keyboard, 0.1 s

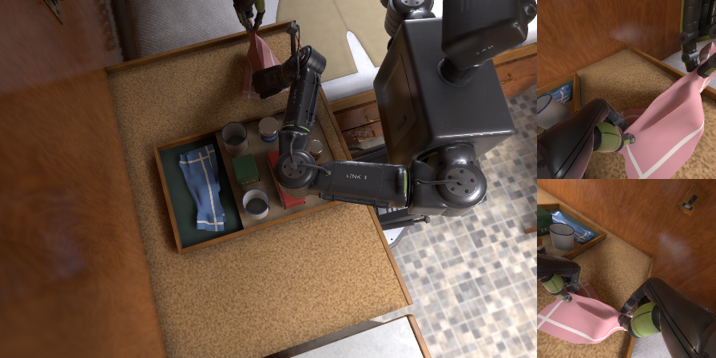R -45 855 740, 8 98 -17, -93 1 -36, 0, tips 15 38 124, 17 52 125, 7 45 63, -10 43 56, -22 41 51. L -10 948 614, -4 94 33, 98 -3 21, 0, tips 15 -40 126, 17 -53 126, 6 -45 63, -10 -43 56, -22 -42 51. Base. Camera 969, 0 95 32, 100 0 0

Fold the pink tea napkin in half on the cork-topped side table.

-
